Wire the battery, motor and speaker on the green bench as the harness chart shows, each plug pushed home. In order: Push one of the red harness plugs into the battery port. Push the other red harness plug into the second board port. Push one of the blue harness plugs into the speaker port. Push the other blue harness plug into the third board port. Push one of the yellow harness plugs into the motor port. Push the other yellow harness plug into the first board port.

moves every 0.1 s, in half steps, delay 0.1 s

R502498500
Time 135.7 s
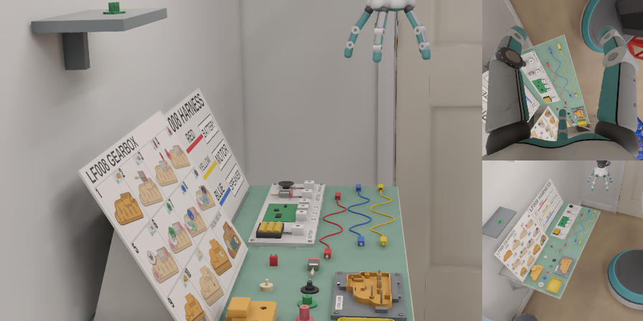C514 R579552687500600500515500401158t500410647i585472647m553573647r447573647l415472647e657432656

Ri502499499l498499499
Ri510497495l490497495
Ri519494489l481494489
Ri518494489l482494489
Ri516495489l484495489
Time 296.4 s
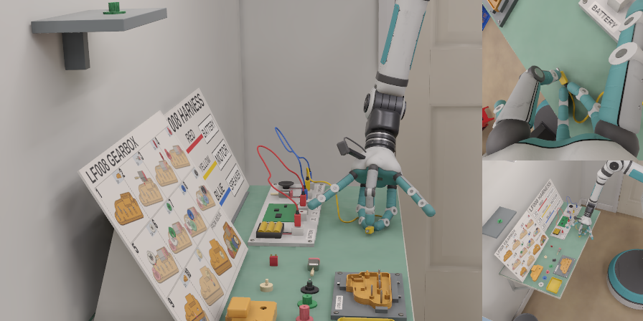C514 R559626618480578441524563574019t500482647i611464631m509515645r491516645l387463629e605481652

Rr498501502
Rt500502500r497502502
R502502500t500505500m500498501r499499501
Rt500505500m499497501r501498501
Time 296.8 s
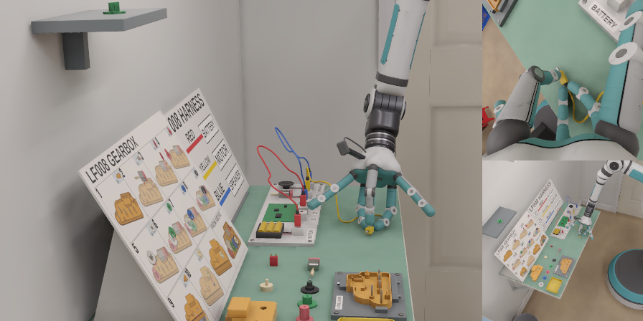C514 R559626618480578441524563574019t500483647i611464631m510515646r490515645l387463629e605481652

R502504500t500505500r501498501
Rm498497501r502498501
R502502500m497498501r502498501
R502502500t500502499m499500500r500501500
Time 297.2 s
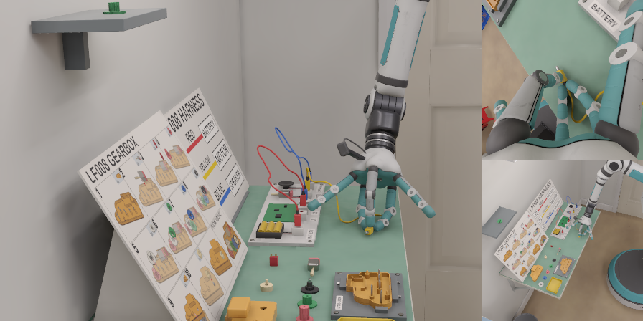C514 R559626618480578441524563574009t500489647i611464631m509510646r491511646l387463629e605481652

Rt500506497i500499500m497498497r502498498l503501502
Rt500499500i502499498m498500500r502499501l500500499
Rt500499500m499501500r501502501l499500499
Rt500501499i500500499m497499499r502500499l499500500
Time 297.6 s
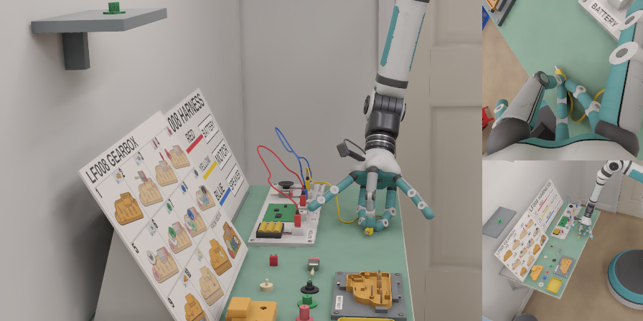C514 R558627617480578441524563574006t500491646i612463630m508508646r492509646l389464630e605481652

Rt500505498i496501503m496497498r503499498l502501502
Ri494502505l506502505
Ri494502505l506502505
Ri494502505l506502505
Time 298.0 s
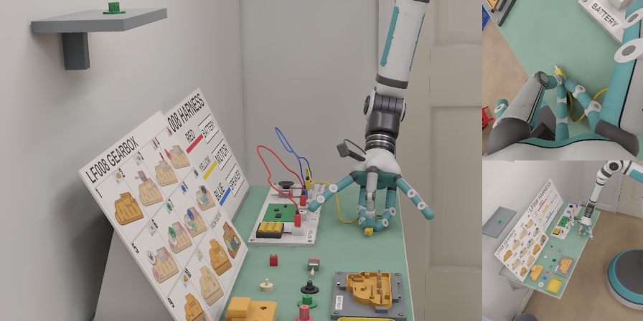C514 R559627617480578441524563574003t500493645i607465634m507507646r492508645l392465633e605481652

Ri494502505l506502505
R502498501t500502499i494502504l506502505
R502494501i494502504l506502504
R500490500l505501503
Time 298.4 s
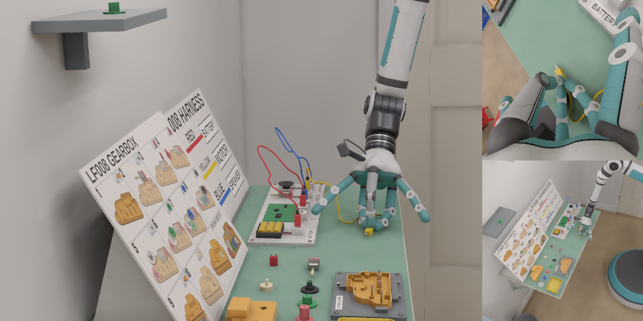C514 R559626618480578441524563574002t500494644i600467639m507507646r492508645l399467639e605481652

R500488500i495502503
R500484500t500494502i512496491m500502501r502501501l488496491
R502482501l488496491
R502486501r502501502l488496491
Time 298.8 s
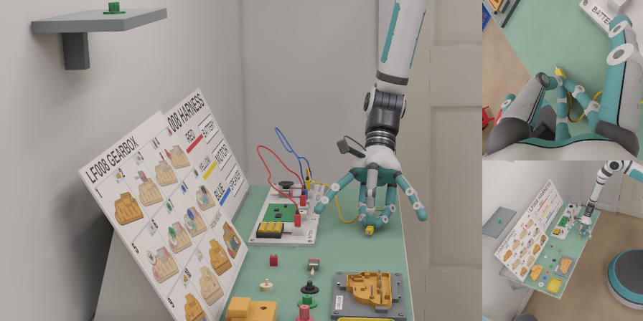C514 R559623617480578441524563574005t500490646i606465635m507508646r493509646l393465634e606479652

Ri507498494m499501500l494498495
hold
Rr501499499
Rr500499499
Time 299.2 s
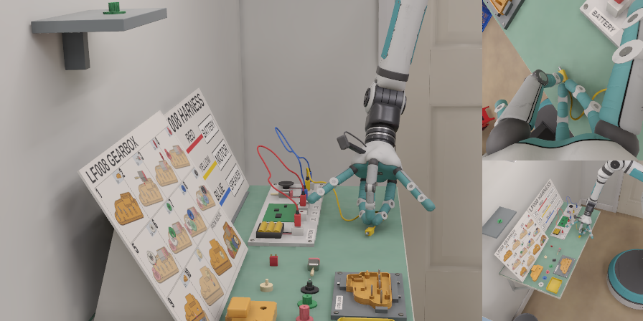C514 R559623617480578441524563574007t500489646i612463630m508509647r493510648l388463630e606478652

hold
hold
R502494501t500499501m500501500r500501500
R502490500500502500500t500495501m502504500r498504500
R503494495500514500500t500492500m504507500r496507499
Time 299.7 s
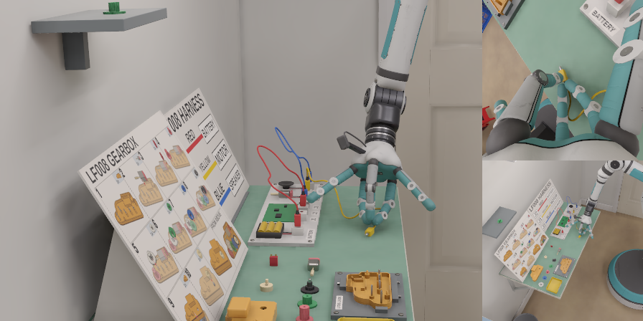C514 R559622617480578441525563574009t500487647i613463629m508510647r492510647l387463629e606477652

R504502493498526500500
R503510495498520500500
R502514500500508500500t500498500
R500514502m501501500r499501501
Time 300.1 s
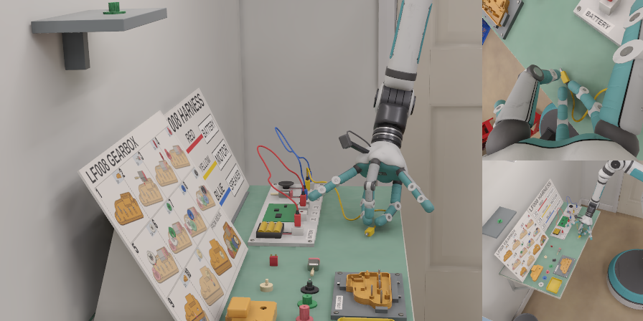C514 R559623616473578443534563570022t500481646i613463629m511515647r489515646l387463629e606478650

R500510502t500502500m499499500r500499501
Rt500505500m497496500r502497500
R502502501r503496500
Rt500501499m499499499r501499499
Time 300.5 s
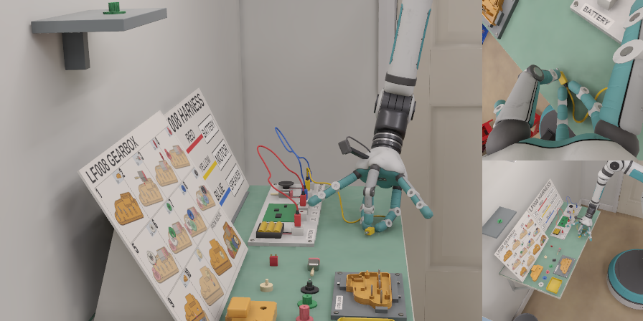C514 R559625617472578443534563570018t500483647i613463629m510514647r489514647l387463629e605479650

R502500500t500504498i498501502m498497498r503496498l502501501
R501500496t500506497i494502505m497495497r504495497l505502505
R500500492500496500500l506502505
R499498488500490500500i494502505l506502505
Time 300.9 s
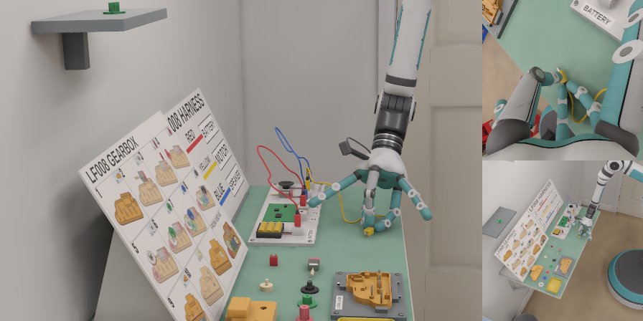C514 R558626616473578443533563570007t500489644i608465633m508509645r492509644l390464632e605480650

R498498484500484500500i494502505l507502506
R498498482500478500500i494502505l505501504
R496498482500474500500i494502504l502501502
R494498485500472500500i494502504
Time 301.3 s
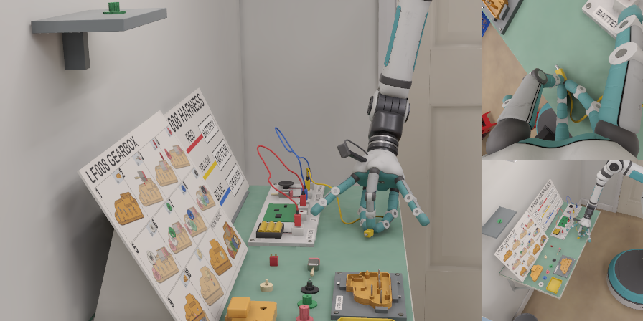C514 R558626612481578440524563574005t500490643i603467638m508508644r493508644l399467639e604481648

R496498484498472500500i494502504
R496498484498472500500i493502504
R496498484500472500500
R494498485500472500500l499499499
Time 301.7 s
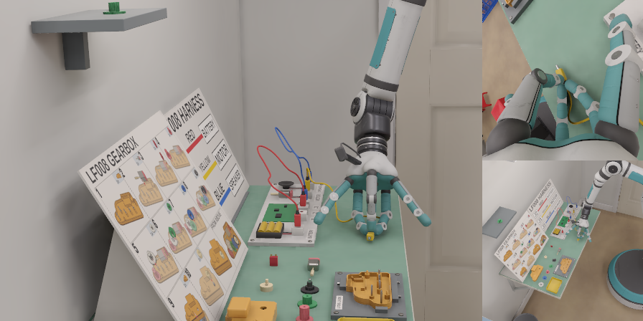C514 R557626609493578437508563577005t500490643i595469642m508508644r493508644l401468641e603485647

R496498484500474500500i497501502
R497498480500476500500i497501502
R497496478500480500500i497501501
R498498476500486500500i499500500
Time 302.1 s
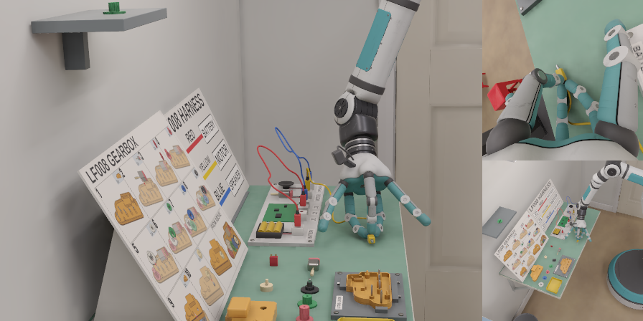C514 R556626604505578437494563578005t500490643i592470645m508508644r493508644l403468642e602488644

R498498476
R502498481i499500500
R500496490l496499497
R501494496t500498501i505499497m499501500r500502500l493498495
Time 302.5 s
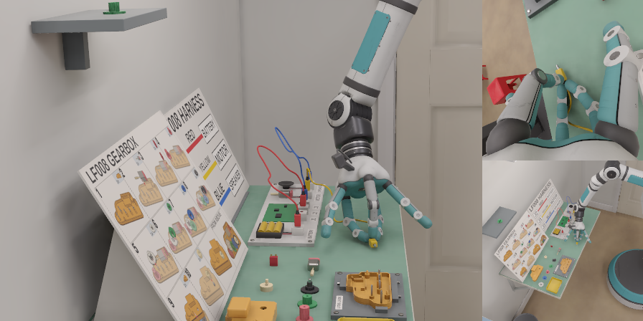C514 R556626600508578438491563577005t500490643i589471645m508508644r493508644l403468642e602488641

R500492500t500493502i513496492m502505501r498505501l492498494
R502486501t500490503i521494486m504507502r496507502l488496491
R502480501i516495489m504507502r496507502l490497492
R502476501i512496491r497504502
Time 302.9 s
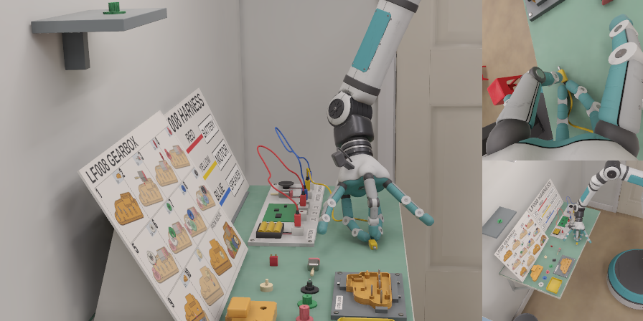C514 R556623600508578438491563577020t500482646i607465634m511514646r489514646l395466636e602486641

R502476501500498500500i505498496
R500484500i503499497l496499497
hold
R502498501l496499497
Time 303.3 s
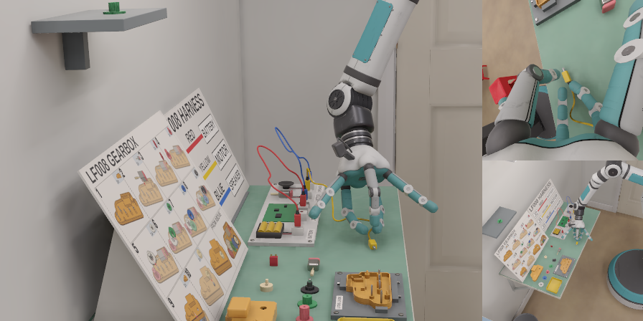C514 R556620599508578438490563577024t500480646i612464630m512516647r488516647l391465633e603484641

Rl496499496
hold
R500502500498506500500
R500506500498512500500l497498497
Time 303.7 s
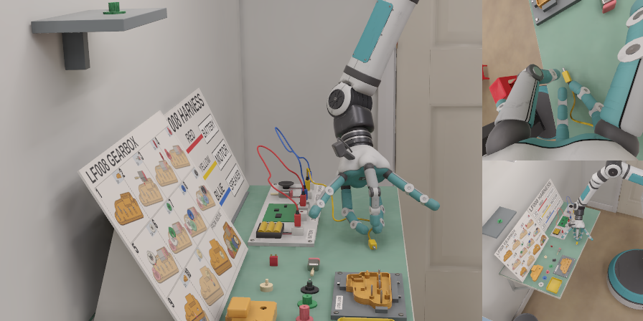C514 R556620599508578438490563577024t500480646i612464629m512516647r488516647l390465632e603484641

R502510500500514500500l498499498
R502512500500514500500l497499497
R502514500l499500499
R502514501
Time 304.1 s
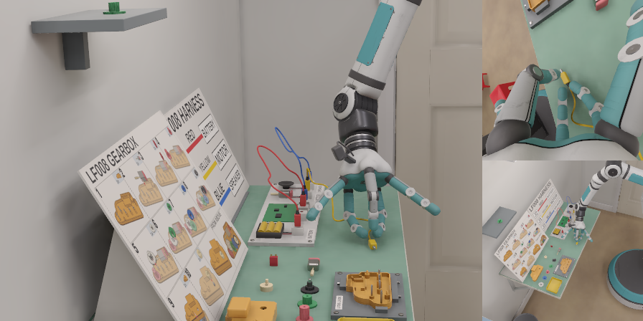C514 R556624599502577437498563577024t500480646i612464629m512516647r488516647l388464629e603485641

R502512501
R500508502t500501500m499498500r502498500
R500504502t500505500m497496500r504496500
Rr504496500
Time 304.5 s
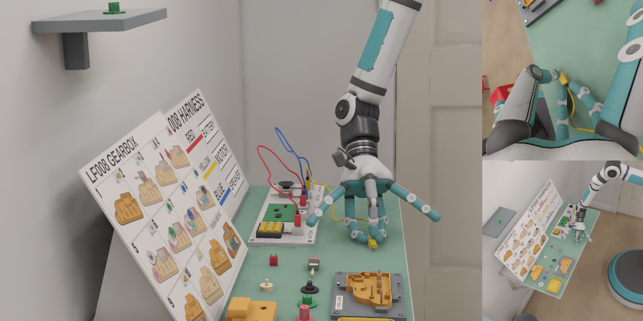C514 R556626599502577437498563577021t500481646i612464629m511515646r489514647l387464629e602487641

R502502501t500505500m497497500r503496500
R502502500t500505500m500501500r501500500
R502502500t500502499i500500501m498499499r502499499l501500500
R502502500t500505497i498501502m496496498r505496497l504501504
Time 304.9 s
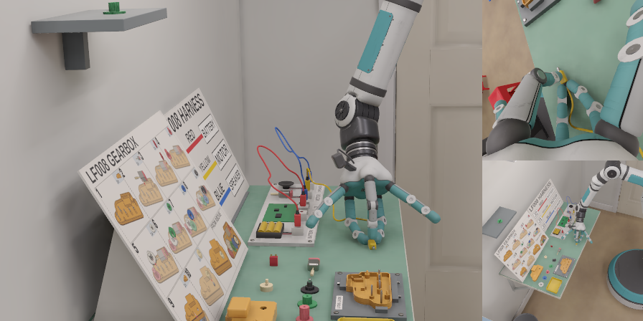C514 R556626599502578437498563577011t500488646i613463629m509511646r491510647l388464630e602487641

R502502501t500505497i494502505m495495498r505495497l506502505
Ri494502505l506502505
Ri494502505m496498498l507502506
Ri494502505l505502504
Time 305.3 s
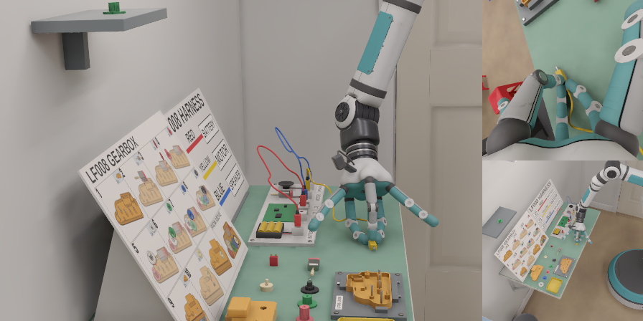C514 R556627599502578437498563577004t500492644i608465633m509508645r492507645l396466637e602488641

R502492501i494502505m496499498l503501502
R502488501i494502504
R500482502i494502504
R500476500i493502504l503501502
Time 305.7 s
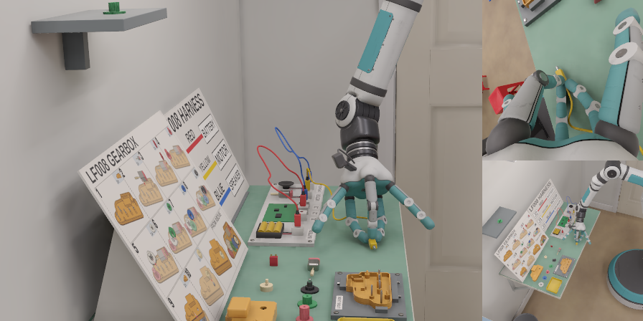C514 R556625599502578437498563577004t500493643i601467639m509507645r492507645l400468640e603486641

R500476500i493502504l504501502
R502480501i493502504
R502488501i493502503l503501502
Rl504501502
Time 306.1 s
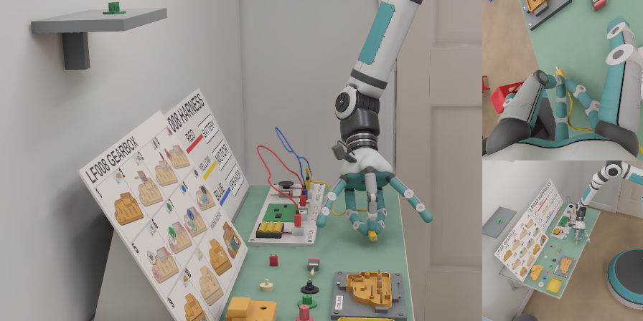C514 R556621599502578437498563578004t500493643i593470643m509507645r492507645l404469642e604483641

hold
R500496502i499500501l502501501
R501488504l502501501
R497482507503498503500l502501501
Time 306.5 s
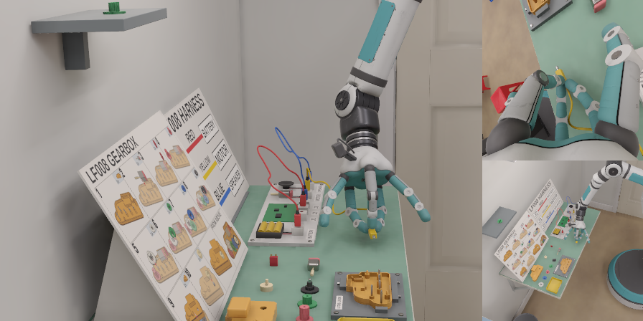C514 R556620599502578437498563577004t500493643i589471645m509507645r492507645l407470644e604482641

R493478514509494510500
R488480519519488518500
R485482524526480525500l502500500
R482484527532476530500
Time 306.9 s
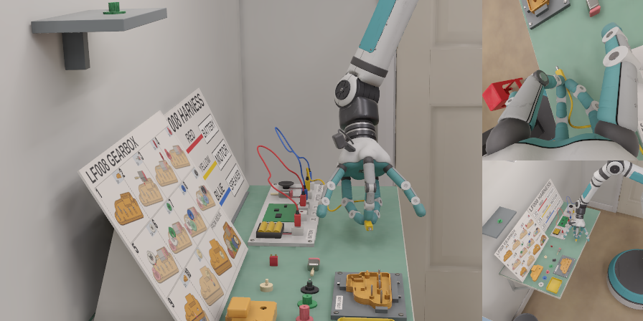C514 R554617602498583444487555583004t500493643i589471645m509507645r492507645l409471645e607476640

R482486529532474532500l501500500
R484488526534472533500
R483490524534472533500
R483492524534472531500
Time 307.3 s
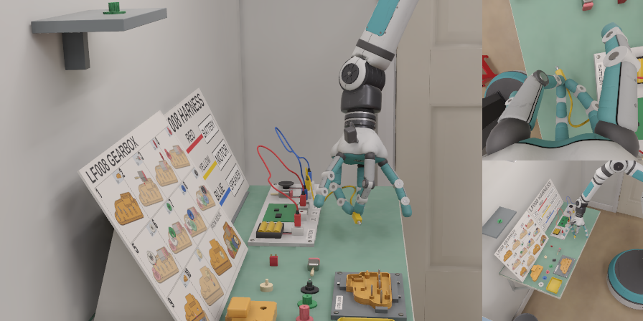C514 R548615609484593467457524587003t500493643i589471645m509507645r492507645l411471645e611469636

R486494526535470529500
R485492524535468529500
R487492524535468529500
R487494526534470529500
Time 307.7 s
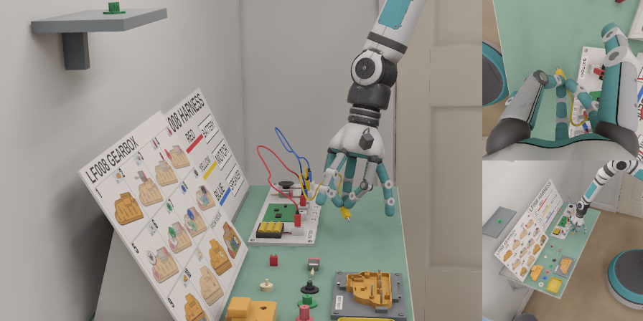C514 R545614614472595483438495578003t500493643i589471645m509507645r492507645l411471645e613466632

R486494526534470529500
R486494528535468529500
R486494530535468527500
R487494532535470527500
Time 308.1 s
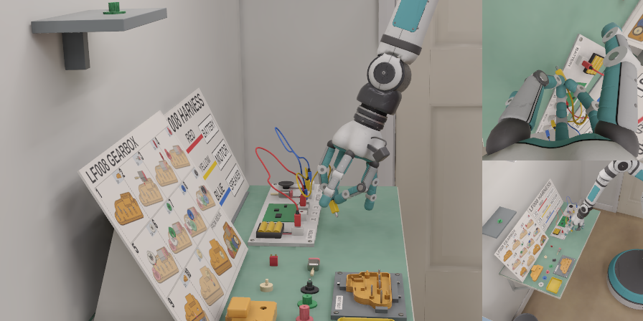C514 R540612621453588500425460554003t500493643i589471645m509507645r492507645l411471645e614465630

R484494530535470527500
R483494533533472527500
R478494536533474527500
R476498536531476526500
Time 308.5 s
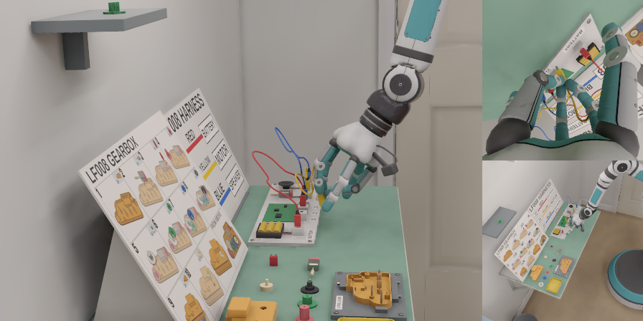C514 R536611627438578508427438528003t500493643i589471645m509507645r492507645l411471645e612468630

R473502535523482519500
R473504533513490511500
R479508523
R486508511500500502500
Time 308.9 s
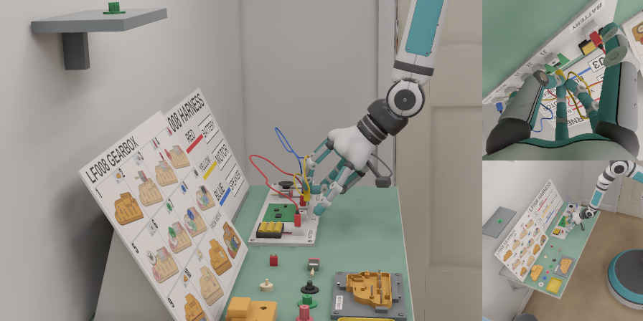C514 R529612634428569511432427510003t500493643i589471645m509507645r492507645l411471645e609473633

R495504505
hold
hold
R500502500
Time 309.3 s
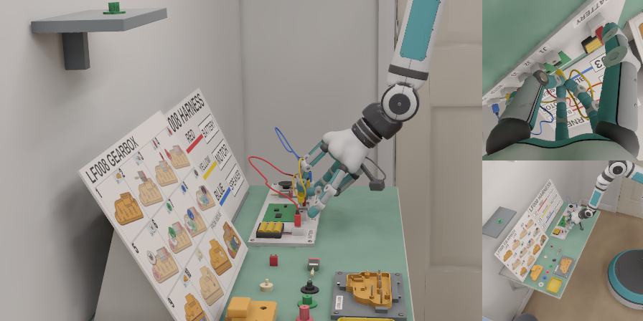C514 R529613634428568511432427510003t500493643i589471645m509507645r492507645l411471645e609474633

R500504500
R500506500
R500506502
R502506501
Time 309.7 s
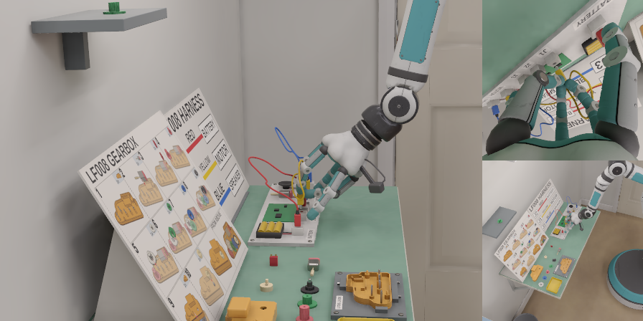C514 R528614634428568511432427510003t500493643i589471645m509507645r492507645l411471645e608475633

R502506501
R502506501
R504506501
R508508500499500496500
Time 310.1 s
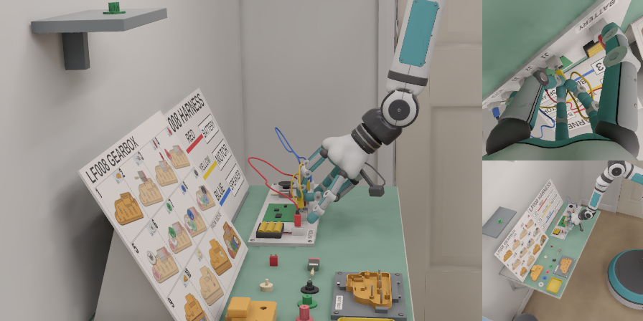C514 R528616634428568511433427510003t500493643i589471645m508508645r492507645l411471645e607477632

R510508500498500492500
Rt500499500i502500499m497499499l499500500
R504504501499500496500i504499498l496499499
R502504501i505499497l495499498
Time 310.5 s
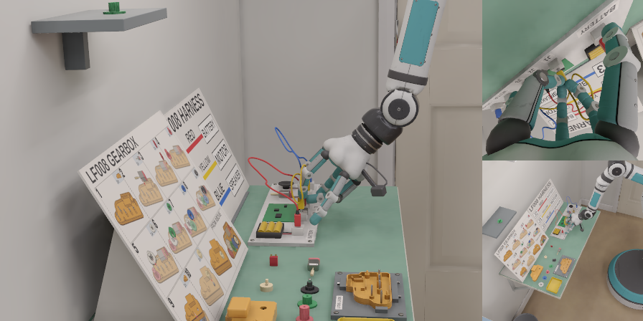C514 R530616634430571511430429511005t500492643i591470644m509509646r492509646l408470644e607476632

Ri505498497l496499498
R502498501500500500500
Rr503497498l498499499
Ri502500499
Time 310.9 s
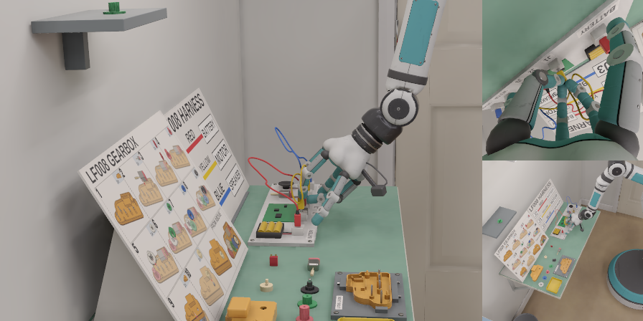C514 R530616633430571511430429511005t500492643i595469642m508508645r492508646l405469643e608476632

Rt500501500i500500501m496498498r504497498l501500500
Rl500500499
Ri497501502l501501500
R504504501499500496500i498501501l503501502
R507508503498500492500l504501502
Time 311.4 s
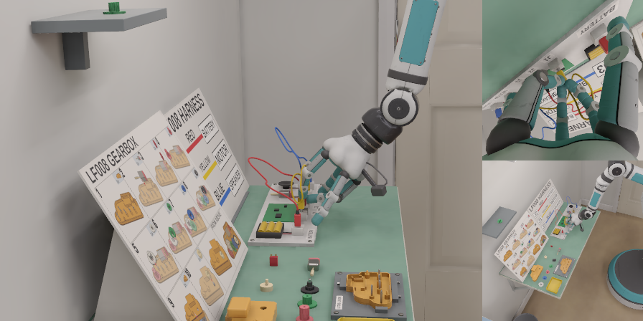C514 R530616634430571511430429511004t500493643i594469643m508508645r493508646l405469642e608476632

R509512502498500490500t500499500i499500500l503501501
R506514501498500492500i500500499r503497498l499500499
R504516501i501499499m496498498l497499498
R504520501i503499499m496497498l496499498
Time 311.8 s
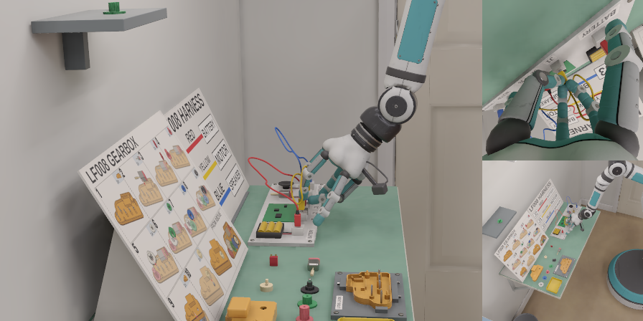C514 R530617634433573510427432512007t500492643i593470643m509510646r493511647l408470643e608476633

R505520503i503499499l497499499
hold
hold
R502508501t500499501i502500499m497497498l498499499
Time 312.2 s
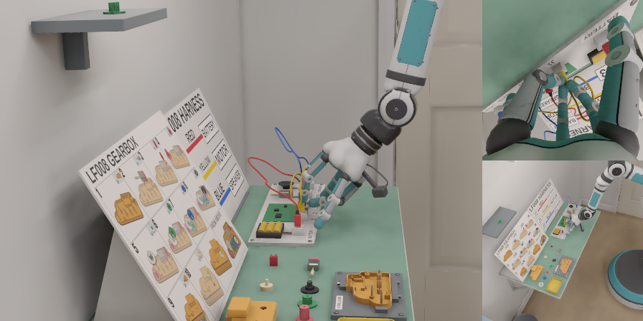C514 R530618634433573510428432512008t500492643i596469642m509511647r492512647l404469642e607477633

R500502502t500495502i508497494m499500499r500499499l492497495
R499496502t500490503i515495489m502504500r497503500l487496491
R499490502t500490502i515495489m503505500r496505499l488496491
R499486502500500498500m503506501r496506500l490497491
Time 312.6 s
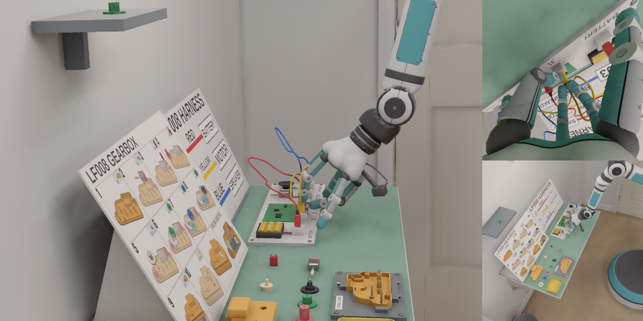C514 R530618634434574510427433512017t500483646i609465633m510513646r490513646l393465635e608476633

R502484501i504499496
R512482499m501502500r499502500
R524474498i503499497
R542454496i502499498r500499500l499500500
